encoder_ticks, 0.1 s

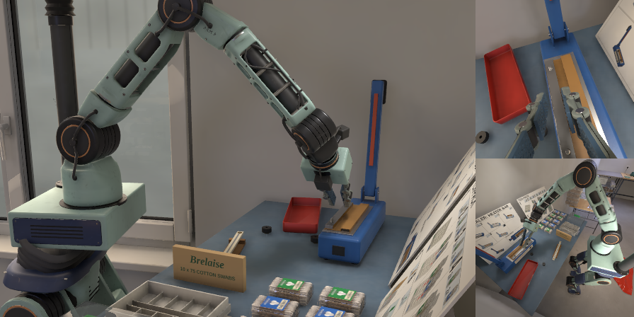R joints 9 37 1 102 63 53 54, 589 123 117, 23 69 -68, 95 -31 0, 24. Torso joints 364. Base. Camera 512 -1081 463, -13 97 -20, 99 13 -1
2149,2464,2057,3206,2765,2654,2667,24,364,0,0,2048

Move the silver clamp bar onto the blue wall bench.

2142,2479,2065,3207,2778,2635,2655,23,364,0,0,2048
